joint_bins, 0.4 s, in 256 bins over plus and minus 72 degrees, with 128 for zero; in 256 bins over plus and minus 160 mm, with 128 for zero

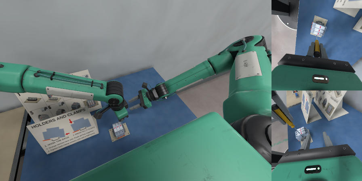R joints 93 58 -137 119 -145 -10 -152, 465 -151 152, 22 84 -50, 97 -26 -1, 44. L joints 99 6 -112 115 88 -66 -155, 390 -61 197, 0 -1 -100, 99 14 0, 18. Torso joints 739. Base. Camera 125 -33 725, 58 -25 -77, -40 -92 0

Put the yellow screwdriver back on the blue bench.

128 128 128 128 128 128 128 103 129 128 129 128 129 127 128 0 128 128 128 128
